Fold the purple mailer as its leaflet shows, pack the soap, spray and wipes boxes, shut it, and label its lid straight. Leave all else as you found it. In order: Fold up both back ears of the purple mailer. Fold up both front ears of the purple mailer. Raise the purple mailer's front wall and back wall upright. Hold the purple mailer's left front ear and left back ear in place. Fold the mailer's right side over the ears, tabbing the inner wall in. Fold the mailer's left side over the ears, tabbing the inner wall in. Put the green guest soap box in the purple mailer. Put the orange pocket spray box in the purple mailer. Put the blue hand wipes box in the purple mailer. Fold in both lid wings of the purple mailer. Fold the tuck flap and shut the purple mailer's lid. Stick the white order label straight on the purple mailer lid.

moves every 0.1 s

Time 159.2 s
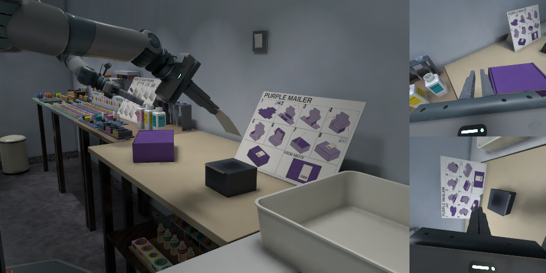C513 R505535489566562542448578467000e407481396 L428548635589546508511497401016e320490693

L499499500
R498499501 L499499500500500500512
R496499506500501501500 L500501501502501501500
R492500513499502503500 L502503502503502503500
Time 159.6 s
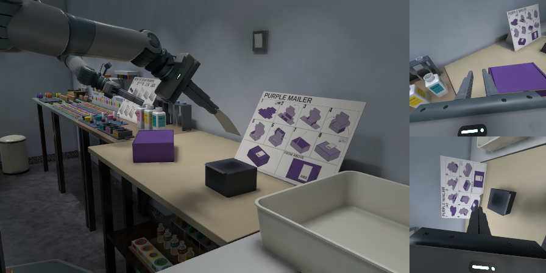C513 R505535490566562542447578467000e408481396 L428548635588546508510498401028e320489693

R485500527498504505500 L505506503507505507500
R479501541496505508500 L508509504510508510500
R472502553495507510500 L511511505512511513500
R469502559495508511500 L512513505513513515500
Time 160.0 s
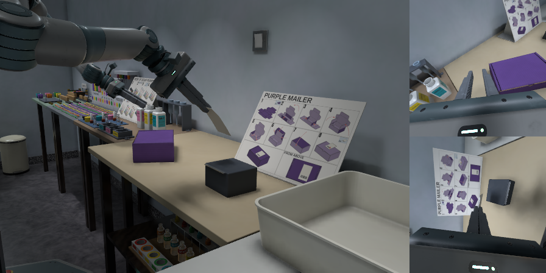C513 R499536503563569535439572467000e412490403 L431551636584555506501509400028e324487694

R467503561495508510500 L513513505513514516500
R466503561495508509500 L513513503513515516500
R465504561496509507500 L514512500512515515500
R465505561496509506500 L514512496512516515500e538481501
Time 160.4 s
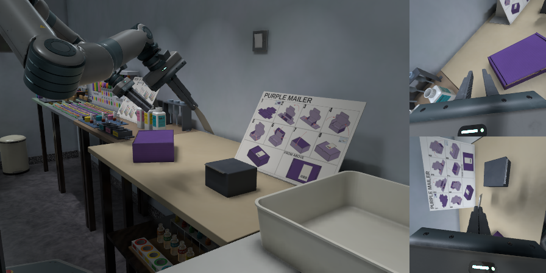C513 R488537522559577526429564470000e422504423 L436556637574567502483522404028e332482695

R464507560497509505500 L514511493511517515500
R465507560498508504500e518531576 L513510491511517515500
R464508560498508502500e521518571 L512510489510518514500
R464509560499508500500e527503566 L511509487510519514500
